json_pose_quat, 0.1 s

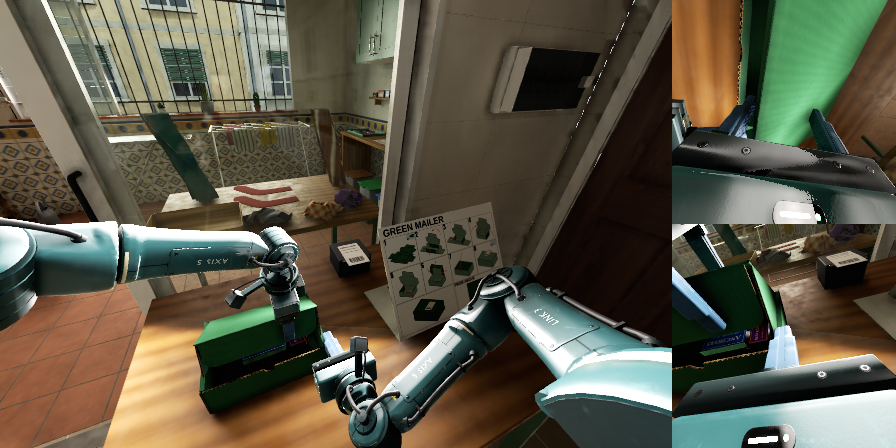R 434 -145 95, 96 -1 -27, -1 -100 0, 0. L 491 -64 136, 14 1 -99, 99 1 14, 75. Base. Camera 110 -33 584, 81 -33 -49, -37 -93 0
{"right": {"position": [0.434, -0.145, 0.095], "rotation": [0.003, 0.797, -0.001, 0.603], "gripper": 0.000}, "left": {"position": [0.491, -0.064, 0.136], "rotation": [0.047, 0.700, 0.711, 0.052], "gripper": 0.075}, "base": [0.000, 0.000, 0.000]}

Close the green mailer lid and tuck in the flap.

{"right": {"position": [0.435, -0.146, 0.083], "rotation": [0.005, 0.808, 0.003, 0.589]}, "left": {"position": [0.482, -0.063, 0.115], "rotation": [0.109, 0.691, 0.705, 0.114]}}
